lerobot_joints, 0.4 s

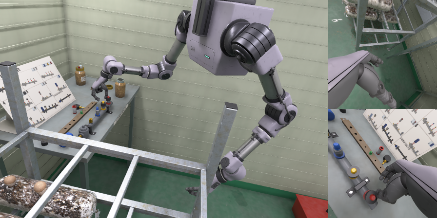R joints 0 28 99 23 -78 14, 434 -434 952, -28 4 -96, 94 -17 -28, 28, tips 16 31 122, 23 74 125, 5 74 125, -11 40 66, -27 38 59. L joints -49 3 88 89 -21 0, 51 134 758, 29 -85 -44, -56 -52 64, 96, tips 15 12 123, 26 -105 124, 5 -106 125, -16 -106 122, -40 -102 103. Torso joints 788. Base. Camera 547 743 1546, -36 -80 -48, -93 34 13
{"right_j1.pos": 0.3, "right_j2.pos": 27.9, "right_j3.pos": 98.7, "right_j4.pos": 22.8, "right_j5.pos": -78.0, "right_j6.pos": 14.2, "right_grip.pos": 29, "right_thumb_x.pos": 15.9, "right_thumb_y.pos": 31.1, "right_thumb_z.pos": 122.3, "right_index_x.pos": 23.0, "right_index_y.pos": 74.3, "right_index_z.pos": 125.1, "right_middle_x.pos": 5.0, "right_middle_y.pos": 73.9, "right_middle_z.pos": 125.1, "right_ring_x.pos": -11.3, "right_ring_y.pos": 39.9, "right_ring_z.pos": 65.6, "right_little_x.pos": -27.1, "right_little_y.pos": 37.7, "right_little_z.pos": 59.3, "left_j1.pos": -48.8, "left_j2.pos": 3.0, "left_j3.pos": 87.7, "left_j4.pos": 89.5, "left_j5.pos": -21.4, "left_j6.pos": -0.1, "left_grip.pos": 100, "left_thumb_x.pos": 15.0, "left_thumb_y.pos": 12.0, "left_thumb_z.pos": 123.1, "left_index_x.pos": 25.9, "left_index_y.pos": -105.5, "left_index_z.pos": 124.4, "left_middle_x.pos": 5.0, "left_middle_y.pos": -106.2, "left_middle_z.pos": 125.3, "left_ring_x.pos": -16.1, "left_ring_y.pos": -106.3, "left_ring_z.pos": 121.7, "left_little_x.pos": -39.7, "left_little_y.pos": -102.0, "left_little_z.pos": 103.2, "t1.pos": 787.9, "forward.pos": 0.0, "left.pos": 0.0, "turn_left.pos": 0.0}

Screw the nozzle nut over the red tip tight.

{"right_j1.pos": -3.9, "right_j2.pos": 27.4, "right_j3.pos": 103.5, "right_j4.pos": 21.8, "right_j5.pos": -78.3, "right_j6.pos": 16.0, "right_grip.pos": 43, "right_thumb_x.pos": 10.1, "right_thumb_y.pos": 17.2, "right_thumb_z.pos": 123.8, "right_index_x.pos": 23.2, "right_index_y.pos": 75.1, "right_index_z.pos": 125.3, "right_middle_x.pos": 5.0, "right_middle_y.pos": 74.6, "right_middle_z.pos": 124.7, "right_ring_x.pos": -11.4, "right_ring_y.pos": 39.9, "right_ring_z.pos": 65.7, "right_little_x.pos": -27.1, "right_little_y.pos": 37.7, "right_little_z.pos": 59.4, "left_j1.pos": -48.8, "left_j2.pos": 3.1, "left_j3.pos": 87.8, "left_j4.pos": 89.5, "left_j5.pos": -21.4, "left_j6.pos": 0.0, "left_grip.pos": 100, "left_thumb_x.pos": 15.0, "left_thumb_y.pos": 11.9, "left_thumb_z.pos": 123.1, "left_index_x.pos": 25.9, "left_index_y.pos": -105.4, "left_index_z.pos": 124.4, "left_middle_x.pos": 5.0, "left_middle_y.pos": -106.2, "left_middle_z.pos": 125.3, "left_ring_x.pos": -16.1, "left_ring_y.pos": -106.3, "left_ring_z.pos": 121.7, "left_little_x.pos": -39.7, "left_little_y.pos": -102.0, "left_little_z.pos": 103.2, "t1.pos": 787.8, "forward.pos": 0.0, "left.pos": 0.0, "turn_left.pos": 0.0}
